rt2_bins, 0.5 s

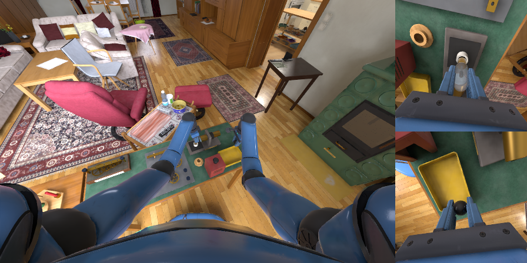R 583 -258 122, -2 7 -100, 97 23 0, 26. L 621 11 109, 6 -16 -98, 93 37 0, 27. Base. Camera 105 0 868, 61 0 -79, 0 -100 0

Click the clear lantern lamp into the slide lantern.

0 128 128 128 128 128 128 255 128 128 111 130 128 128 255 128 128 128
